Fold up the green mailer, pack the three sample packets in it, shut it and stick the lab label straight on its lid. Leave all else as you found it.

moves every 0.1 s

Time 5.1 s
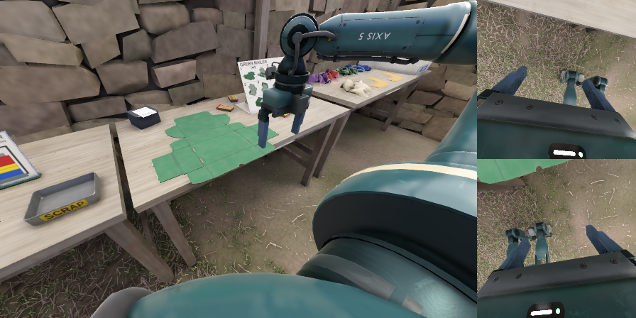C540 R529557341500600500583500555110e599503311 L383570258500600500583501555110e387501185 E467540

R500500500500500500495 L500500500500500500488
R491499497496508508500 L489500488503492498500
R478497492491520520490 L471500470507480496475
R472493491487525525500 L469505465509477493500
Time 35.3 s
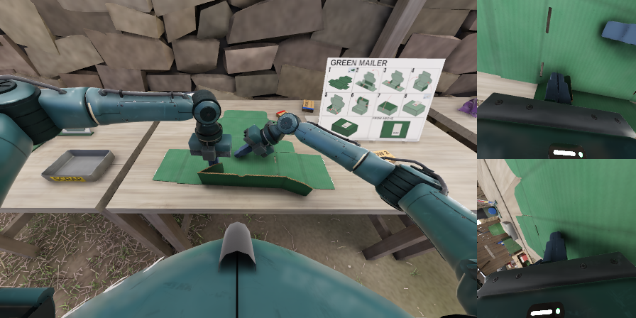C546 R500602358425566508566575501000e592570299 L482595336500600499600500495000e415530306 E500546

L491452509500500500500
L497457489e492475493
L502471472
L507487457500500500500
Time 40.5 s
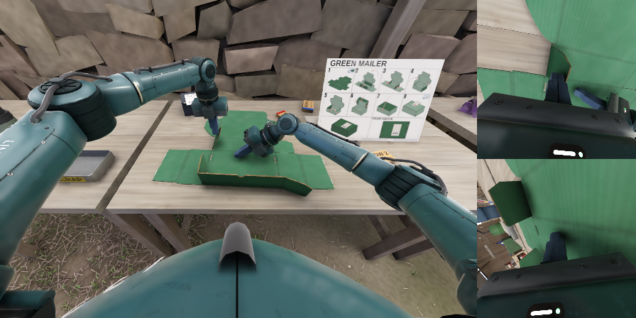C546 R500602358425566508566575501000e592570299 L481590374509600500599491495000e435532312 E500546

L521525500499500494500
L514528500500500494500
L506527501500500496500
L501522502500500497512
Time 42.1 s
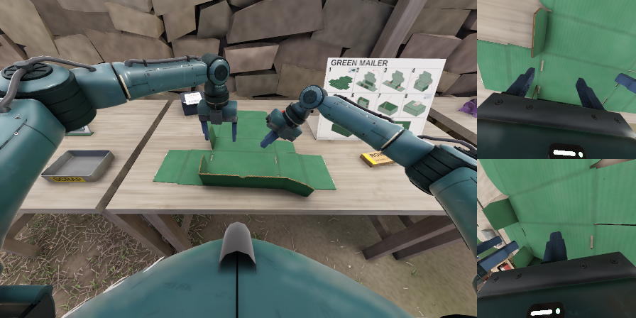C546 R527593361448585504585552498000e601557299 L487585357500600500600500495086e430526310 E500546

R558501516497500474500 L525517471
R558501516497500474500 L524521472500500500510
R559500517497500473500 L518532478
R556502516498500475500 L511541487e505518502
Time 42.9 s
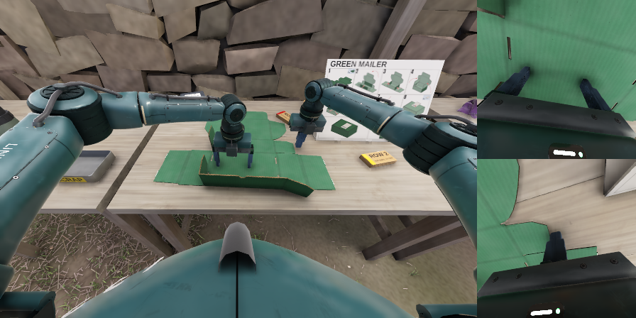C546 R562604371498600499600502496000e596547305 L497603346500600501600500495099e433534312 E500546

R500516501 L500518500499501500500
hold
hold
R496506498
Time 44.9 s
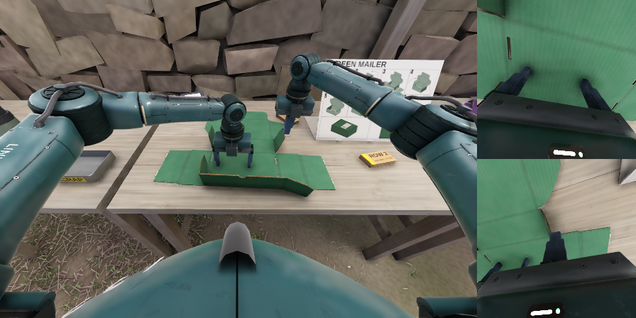C546 R545585371497600500600503494000e588541309 L497603346500600501600500495099e433535312 E500546

R461512501499499504500e479504508
R466523501498499505500e483509505
R471529501499499505500e487513503
R478524502500499506500
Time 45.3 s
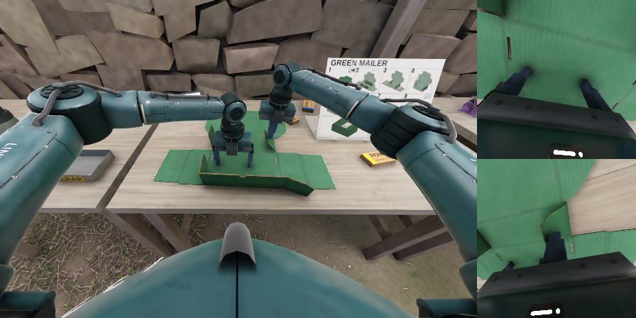C546 R531593371490600500599510495000e581543311 L497603346500600501600500495099e433534312 E500546

R485526501500500506500
R493527501500500505500
R498521502500500503512
R507501502502500499500
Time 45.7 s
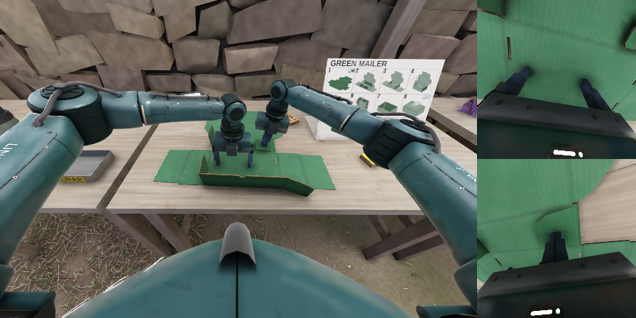C546 R528601371485599500599515496005e580549311 L497603346500600501600500495099e433534312 E500546

R516482501505501495526
R524476501508501492500
R527478501508501492521
R520473506508500492500
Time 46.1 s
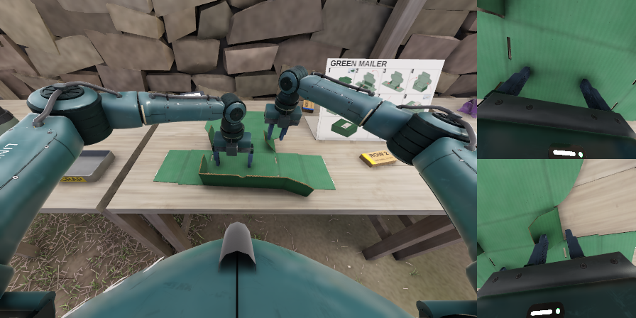C546 R538591371496599512600505495039e588545309 L497603346500600501600500495099e433534312 E500546

R511470512508500492500
R503489516508500494497
R500513516506500498492
R500522511503500500500
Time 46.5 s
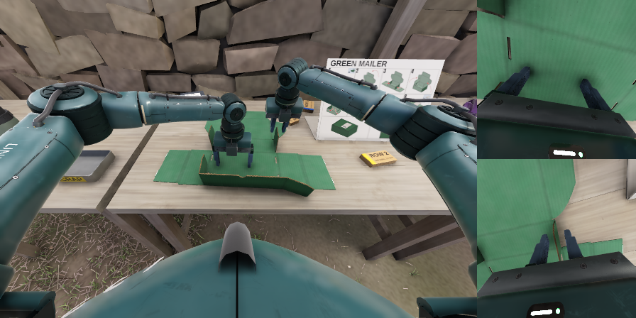C546 R540588376502597523600499496031e588542309 L497603346500600501600500495099e433534312 E500546

R499518505501500500492e499505500
R499512502e501500499
R500505502500500500492e500501500
R501502502e500502500
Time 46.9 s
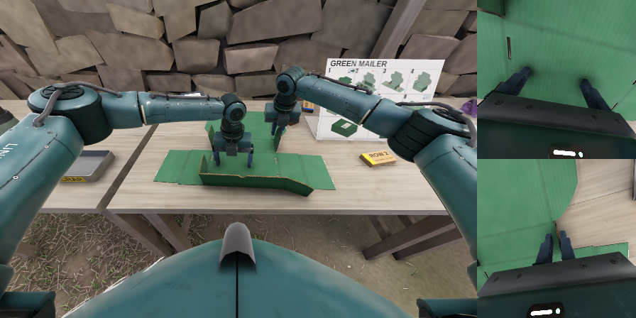C546 R540591377502597523600499496015e588543309 L497603346500600501600500495099e433534312 E500546

R500502501500500500493e500501500
Re501498500
R500502502499500500497
hold
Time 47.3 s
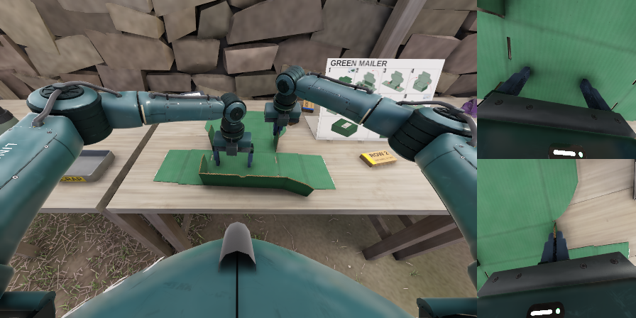C546 R539591377502597523600499495003e588542309 L497603346500600501600500495099e433534312 E500546

hold
R501502502500500500497
hold
hold
R501502503500499500500
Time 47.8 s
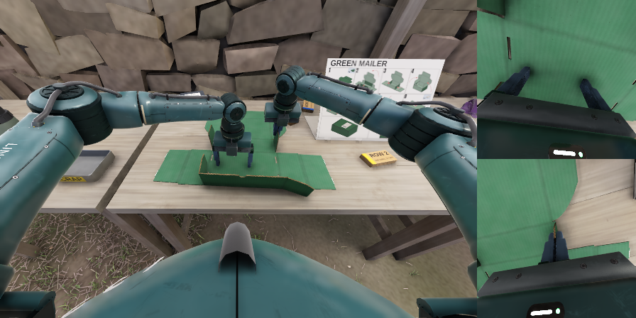C546 R539591377502597523600499495002e588542309 L497603346500600501600500495099e433534312 E500546

hold
R501501502
R501498497
R500494491501499499500
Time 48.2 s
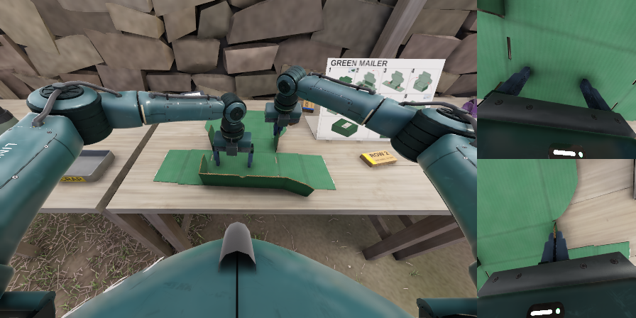C546 R539591376502597525600499495002e589542308 L497603346500600500600500495099e433534311 E500546

R500491483501499499500
R499490478500499500500
R498492474
R497495471499498499500
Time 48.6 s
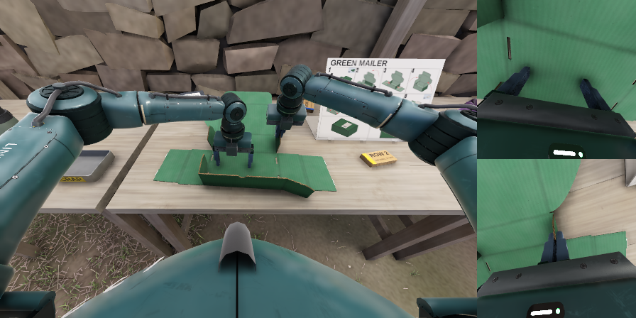C546 R539587367502596529600500493003e595542305 L497603346500600500600500493099e432534311 E500546

R497499469499497499500
R497504468499497500500
R497509467498497499500
R497514468498498498500
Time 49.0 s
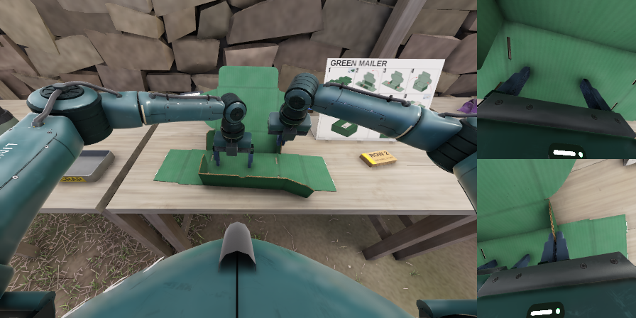C546 R539587356502594533600500494003e602543302 L497603346500600500600500493099e433534312 E500546

R498519471498498498500
R498522474498497499500e507506494
R499525477e505506495
R499525482497498498500
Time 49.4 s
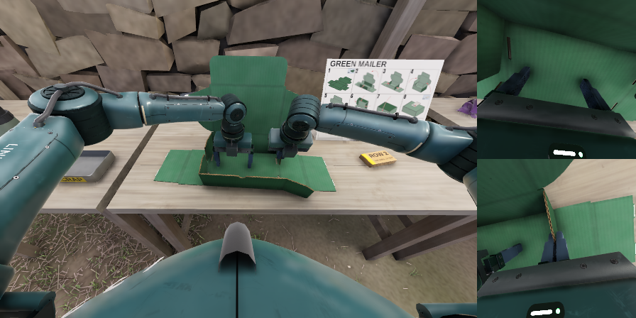C546 R538594347501593536600500495003e606546299 L497603346500600501600500493099e433535312 E500546

R499520488
hold
R499505500
R500501502
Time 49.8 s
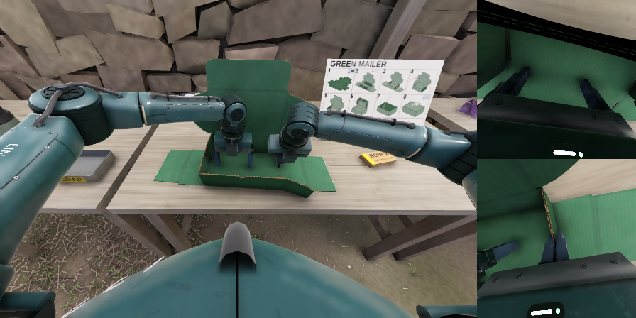C546 R538596345502594535600500495002e607547298 L497603346500600501600500493099e433535312 E500546

R500501503
hold
R499502502
hold
L499516501
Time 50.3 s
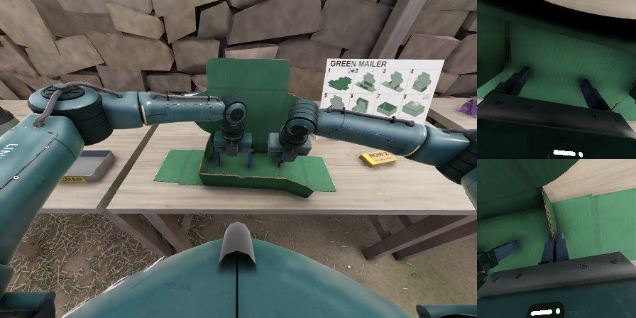C546 R538596345502594533600500495002e606547298 L497603346500600501600500493099e433535312 E500546

R500501503 L499507501
R500500504 L499492502499499500494
L500468502
L501445502501500499485
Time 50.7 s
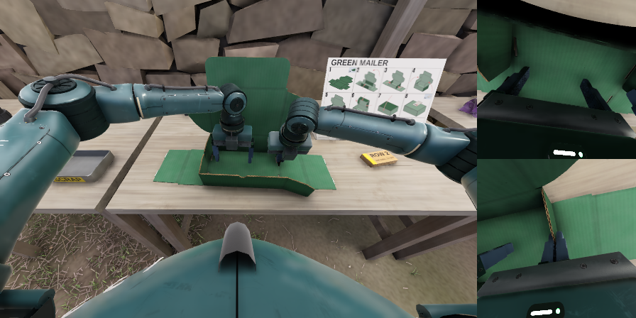C546 R538595345502594533600500496002e606546298 L497594346500600500600500494100e432532311 E500546

L496444501502501499500
L488457501502501499471
L477475502502500497500e475486492
L469488502503499495474
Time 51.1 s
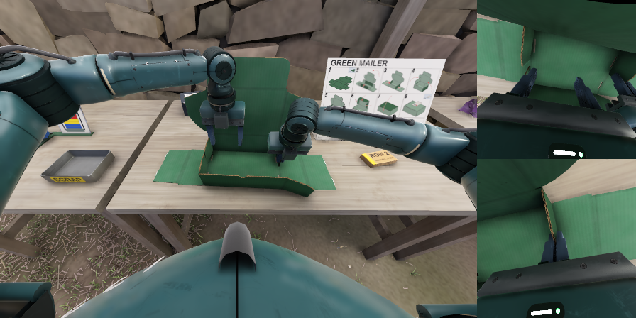C546 R538595345502594533600500496002e606547298 L490578346504600503600497494069e425523308 E500546

L463496501504499495500
L462498501505499495477
L462499502505499495500
L460499502505499495481
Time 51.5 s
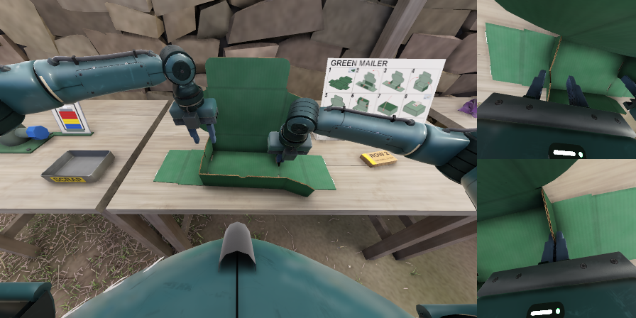C546 R538596345502594533600500496002e606547298 L474577347511599511599489495037e407524301 E500546

L456501504506499494500e457507472
L451503506507499492484e457507467
R501500500501500501500 L446506507508498491500
R501500500501500503500 L442508508509498491487
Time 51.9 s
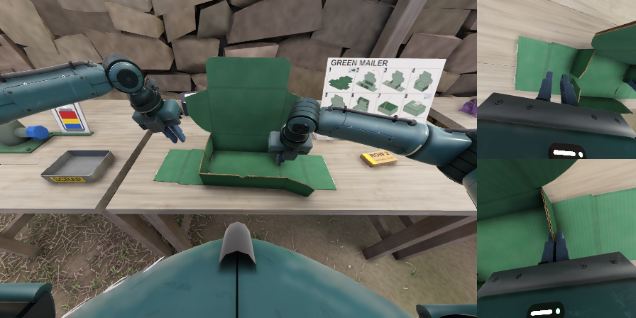C546 R539595345501594533600501496002e606547297 L452578349523595523597478495012e389528286 E500546

R501500500501500505500 L441510509509498491500
R501500500501500506500 L443513509509498490492
R502500500501500506500 L455524507507499492500
R501501500500500505500 L470535505504499495500
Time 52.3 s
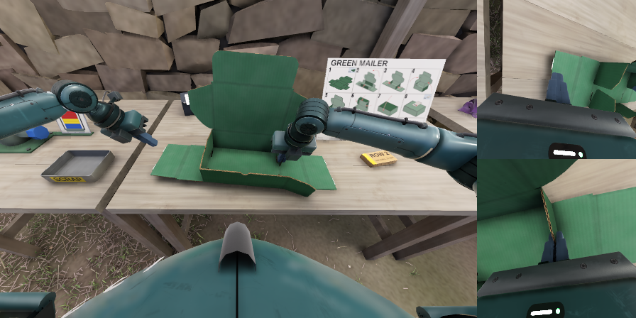C546 R539595345494594534600508496002e610547295 L430586352534588534594466493000e376536269 E500546

R501501501500500504500 L486538503502499498500
L495532501501500500500e500506500
R500501500501500502500 L499519500
R500501500
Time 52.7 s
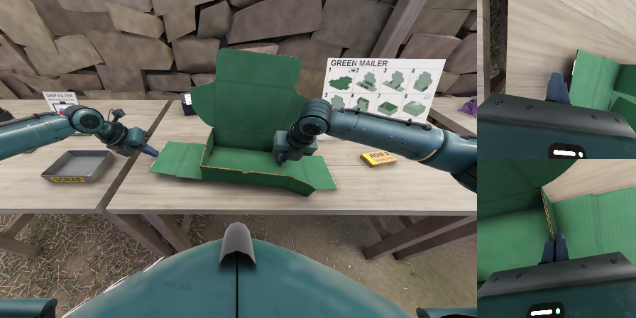C546 R539595345492594534599510496002e611548294 L428597353534587535594466493000e375539267 E500546

L501501499
hold
L502501500
L512504501
